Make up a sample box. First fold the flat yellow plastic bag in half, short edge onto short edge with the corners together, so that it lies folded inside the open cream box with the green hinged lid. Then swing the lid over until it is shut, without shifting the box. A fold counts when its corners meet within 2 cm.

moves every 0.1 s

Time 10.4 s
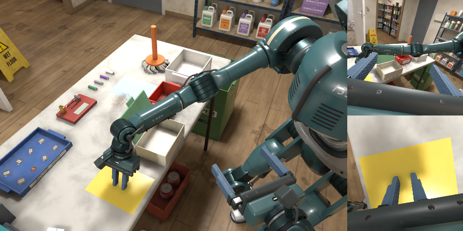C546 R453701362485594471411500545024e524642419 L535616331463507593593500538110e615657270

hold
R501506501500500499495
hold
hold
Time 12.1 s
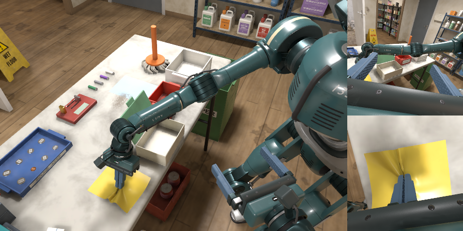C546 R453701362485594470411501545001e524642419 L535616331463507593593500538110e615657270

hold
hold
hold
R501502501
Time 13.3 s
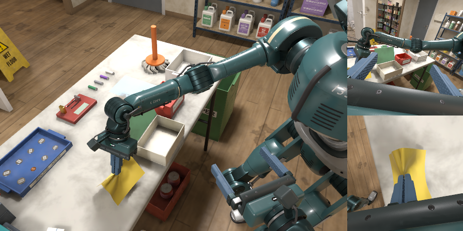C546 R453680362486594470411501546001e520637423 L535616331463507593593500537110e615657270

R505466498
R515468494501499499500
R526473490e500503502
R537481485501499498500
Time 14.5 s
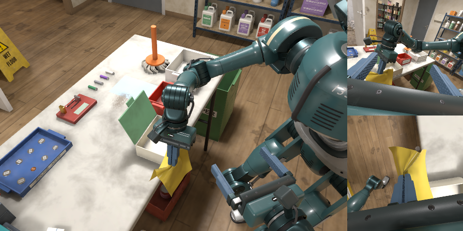C546 R498665359495597475410507543001e520642438 L535616331463507593593500537110e615657270

R532511541502499496500e503502546
R529511543502499496500e505499547
R527512544502499496500e508499547
R525511543501499496500e512501545
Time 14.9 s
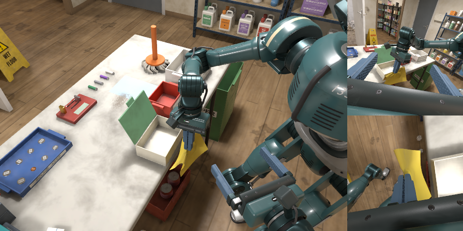C546 R512669378500597477410510542001e522642457 L535617331463507593593500537110e615658270

R523511540501499496500
R517508530
R511506520
R505503509501500499500
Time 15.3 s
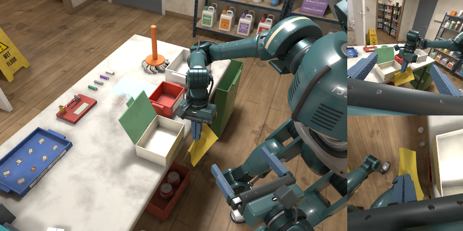C546 R518672390503598478410512541001e527643471 L535617331463507593593500537110e615658270

R502501503
hold
hold
hold
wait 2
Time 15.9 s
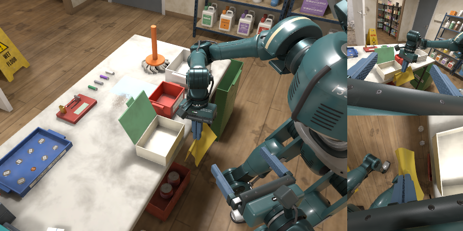C546 R519672390503598479410512542001e528643471 L535617331463507593593500537110e615658270

hold
hold
R494506502
R487513504500500501500
R479519507501500503500
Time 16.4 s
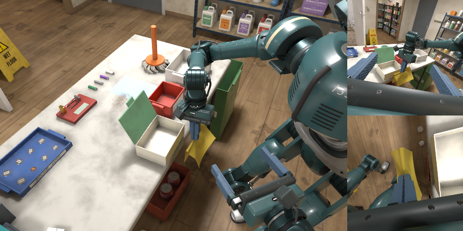C546 R517674390503598479410512541001e528643472 L535617331463507593593500537110e615658270

R473521510501500505500
R469516512502500508500
R468510514504500510500
R468505514506500513500
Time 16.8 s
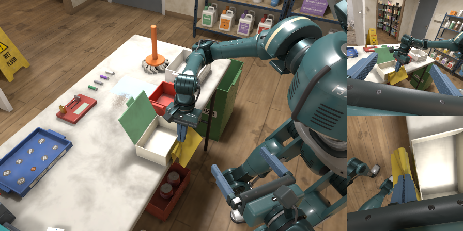C546 R506681395495598481409503542001e530643475 L535617331463507592593500538110e615657270

R469504513507500515500
R470506513506500515500
R472509513506500514500
R474513512506500514500
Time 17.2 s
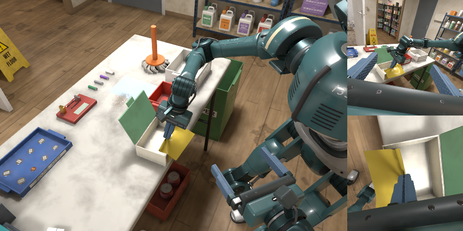C546 R491684401473596491411479540001e530642476 L535617331463507592593500538110e615657270

R476516510505500512500
R480517509503500508500
R483517507
R485516506
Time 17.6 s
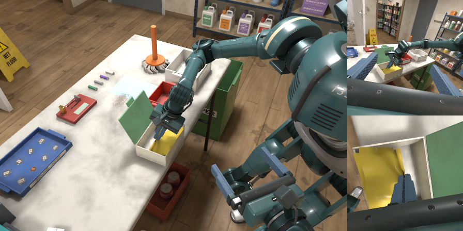C546 R483691405462592496414466539001e531643476 L535617331463507592593500538110e615657270

R487515505
R491511504
R494507503
hold
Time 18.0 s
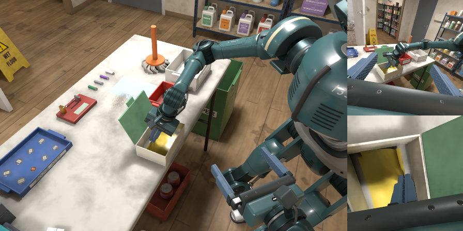C546 R479696407462592496414466539001e531644476 L535617331463507593593500538110e615657270

hold
R500500500
hold
hold
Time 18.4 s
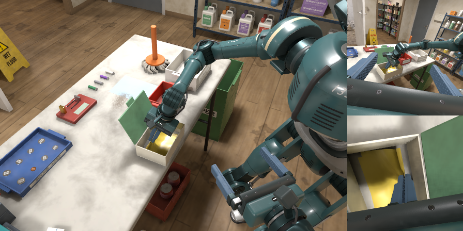C546 R478696407462592496414466539001e531644476 L535617331463507593593500538110e615658270

R502500499501501500512
R503499499501501500513
R503498499
R502496499
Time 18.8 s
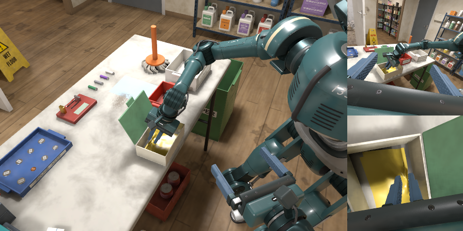C546 R479696407462592497415466539014e531644476 L535617331463507593593500537110e615658270

R503490499
R504483498
R506474498
R509467498500500500530
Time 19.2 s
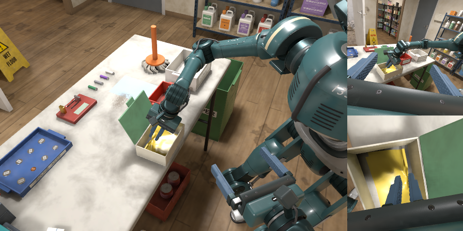C546 R480691406462592497415466539014e530642476 L535617331463507593593500537110e615658270

R510460500499500501500
R510456502498499502540
R509454503498499502540
R508456504498499501540
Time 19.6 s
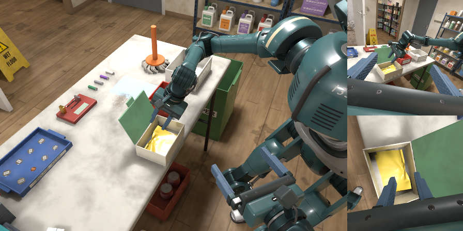C546 R485674406460591495415465539037e529636479 L535617331463507593593500537110e615658270

R506466504498499501540
R504478503499499501539
R502490501
hold
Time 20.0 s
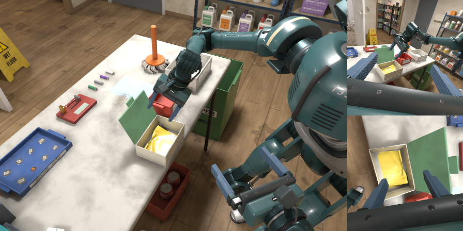C546 R487661407458591492415464539078e529633480 L535617331463507593593500537110e615658270

hold
R500500500
R499499500
R492496503
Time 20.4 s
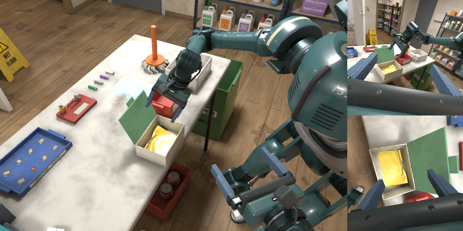C546 R487660407459591492415465539090e528633480 L535617331463507593593500537110e615658270

R482491507
R470486511499501499500
R464484513
R466493513
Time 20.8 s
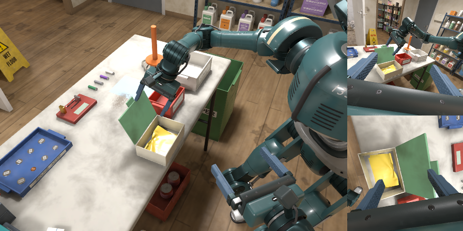C546 R476655411460591492415466540090e527630480 L535617331463507592593500538110e615657270

R472504511
R480516508
R486523506
R489526505
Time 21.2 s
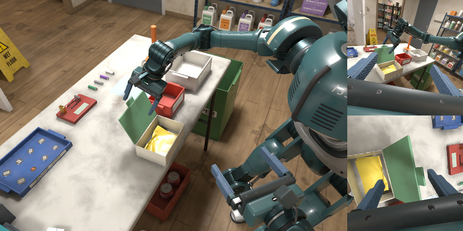C546 R467660415460591492415466540090e528631480 L535617331463507592593500538110e615657270

R490524505
R492520504
R495514503
R501503499
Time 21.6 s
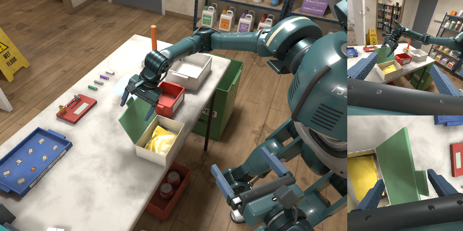C546 R464669417459591492415465540090e529634480 L535617331463507592593500538110e615657270

R508493496
R515486492
R520485492
R522486491
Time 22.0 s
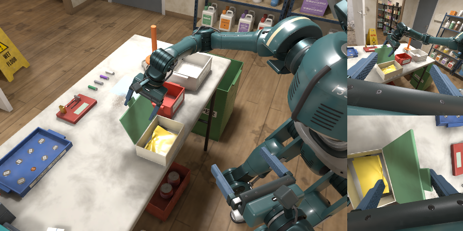C546 R469665414459591492415465540090e529633481 L535617331463507593593500537110e615658270

R523487490
R523489489
R523491489
R522494489
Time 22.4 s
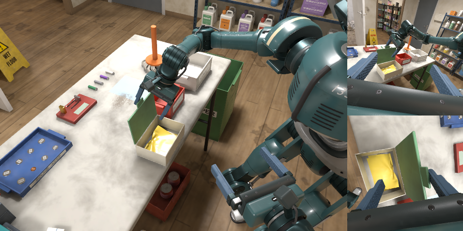C546 R478660410459591492415465540090e528632480 L535617331463507593593500537110e615658270

R522497489
R522501490
R521505491500500500500
R520507491
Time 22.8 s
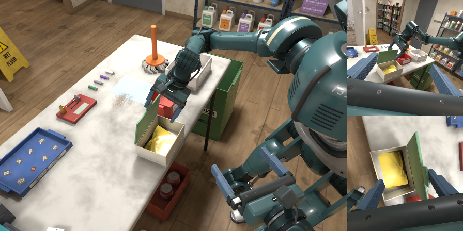C546 R486660406459591492415465540090e528633479 L535617331463507593593500537110e615658270

R519509491
R518510491
R516511493500500500496
R513511494
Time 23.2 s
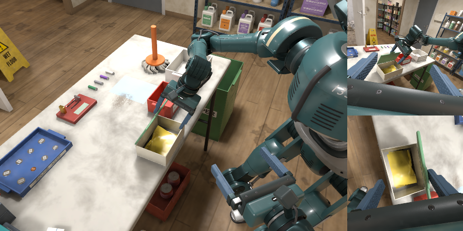C546 R495664402459591492415465540090e528635477 L535617331463507593593500537110e615658270

R512512494500500500488
R510513495
R508513496500500499492
R506513497
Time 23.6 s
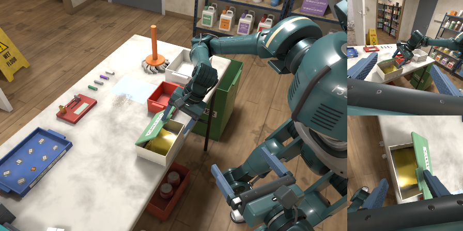C546 R499669400459591492415465540070e528638476 L535617331463507593593500537110e615658270

R506513497500500500492
R506514497
R505514497500500500491
R504514498
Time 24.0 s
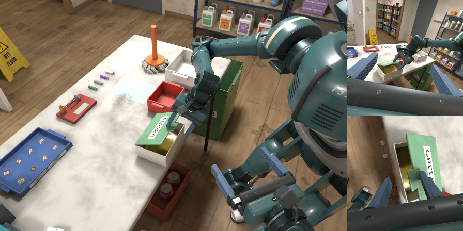C546 R502675399459591492415465540053e529641476 L535617331463507593593500538110e615657270

R503515498499500500496
R503516499
R503516499
R503514499
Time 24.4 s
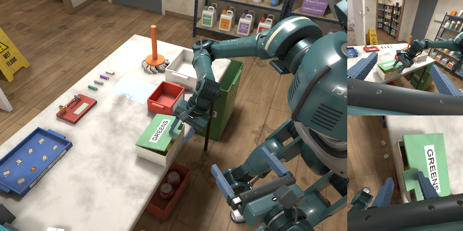C546 R503681398459591491415465540049e531644476 L535617331463507593593500538110e615657270

R503512499
R501507499
hold
hold
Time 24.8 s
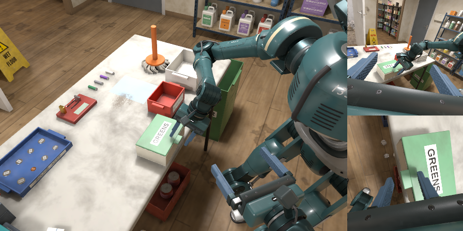C546 R503685398459591491415465540049e531645476 L535617331463507593593500538110e615657270

hold
R500501501
R500503501501500500500
R500505501
R500506500
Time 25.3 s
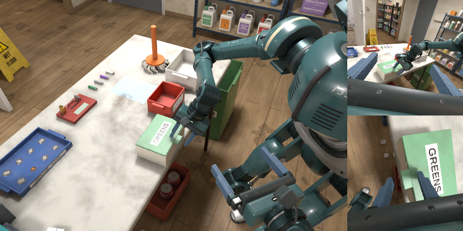C546 R503686398459591492415465540049e532645476 L535617331463507593593500538110e615658270

R500506500
R500506500
R500500500
hold
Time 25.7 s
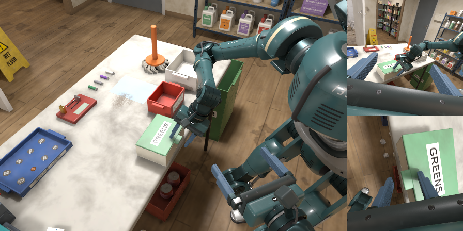C546 R503687398459591492415465540049e532646476 L535617331463507593593500538110e615657270

hold
hold
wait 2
R501491500
R501481500
